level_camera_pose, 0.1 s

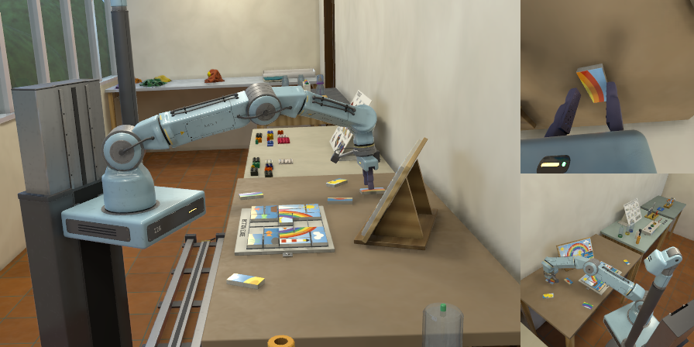R 312 500 1803, 8 100 1, -7 0 100, 41. Base. Camera 532, -1 25 97, 100 4 0
R578625701508600501493500600041 B500500500

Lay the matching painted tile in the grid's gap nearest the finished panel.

R578628701508600501493500600041
